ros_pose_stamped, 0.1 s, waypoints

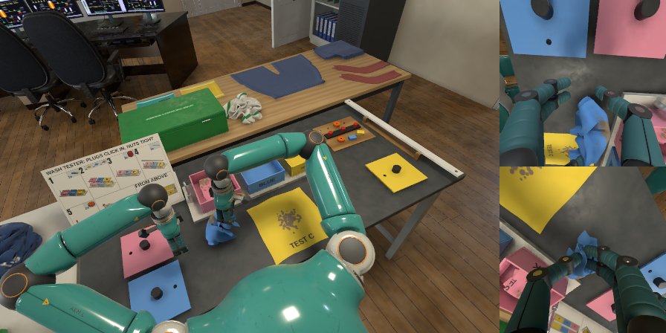R 401 -14 135, -1 0 -100, -76 65 1, 1, tips 0 -9 143, 12 9 145, -12 9 145. L 399 165 121, 0 0 -100, 100 1 0, 35, tips 0 27 145, 12 -25 147, -12 -26 146. Base. Camera -85 67 850, 66 -24 -71, -42 -90 -9
right_pose: {position: {x: 0.4011, y: -0.0142, z: 0.1348}, orientation: {x: 0.419, y: -0.908, z: -0.004, w: 0.003}}
right_gripper: {position: 0.0009}
right_thumb: {thumb_x: 0.0000, thumb_y: -0.0091, thumb_z: 0.1434}
right_index: {index_x: 0.0115, index_y: 0.0092, index_z: 0.1450}
right_middle: {middle_x: -0.0115, middle_y: 0.0086, middle_z: 0.1449}
left_pose: {position: {x: 0.3985, y: 0.1650, z: 0.1206}, orientation: {x: 0.704, y: 0.710, z: 0.000, w: 0.000}}
left_gripper: {position: 0.0353}
left_thumb: {thumb_x: 0.0000, thumb_y: 0.0267, thumb_z: 0.1451}
left_index: {index_x: 0.0115, index_y: -0.0254, index_z: 0.1468}
left_middle: {middle_x: -0.0115, middle_y: -0.0259, middle_z: 0.1465}
base: {forward: 0.0000, left: 0.0000, turn_left: 0.000}

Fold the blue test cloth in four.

right_pose: {position: {x: 0.4011, y: -0.0142, z: 0.1388}, orientation: {x: 0.419, y: -0.908, z: -0.004, w: 0.003}}
right_gripper: {position: 0.0000}
right_thumb: {thumb_x: 0.0000, thumb_y: -0.0026, thumb_z: 0.1405}
right_index: {index_x: 0.0115, index_y: 0.0051, index_z: 0.1438}
right_middle: {middle_x: -0.0115, middle_y: 0.0046, middle_z: 0.1435}
left_pose: {position: {x: 0.3986, y: 0.1650, z: 0.1202}, orientation: {x: 0.704, y: 0.710, z: 0.000, w: 0.000}}
left_gripper: {position: 0.0359}
left_thumb: {thumb_x: 0.0000, thumb_y: 0.0267, thumb_z: 0.1452}
left_index: {index_x: 0.0115, index_y: -0.0253, index_z: 0.1468}
left_middle: {middle_x: -0.0115, middle_y: -0.0270, middle_z: 0.1473}
base: {forward: 0.0000, left: 0.0001, turn_left: 0.000}
